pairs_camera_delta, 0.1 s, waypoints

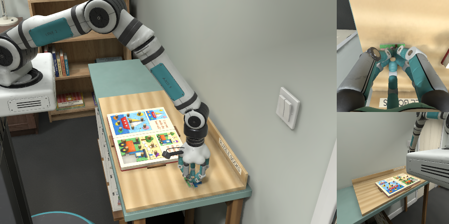R 85 223 1294, -1 85 53, 59 -42 69, 10, tips 0 -12 148, 13 -4 147, 8 10 148, -8 11 147, -13 -4 147. Base. Camera 911, 1 -85 -53

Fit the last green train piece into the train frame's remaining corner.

position x=+0 y=-1 z=+0 grip=-2 thumb thumb_x=+0 thumb_y=+0 thumb_z=-1 index index_x=-5 index_y=+1 index_z=+0 middle middle_x=-1 middle_y=-1 middle_z=-1 ring ring_x=+0 ring_y=-1 ring_z=+0 little little_x=+3 little_y=+1 little_z=+0 | base forward=+0 left=+0 turn_left=+0.0
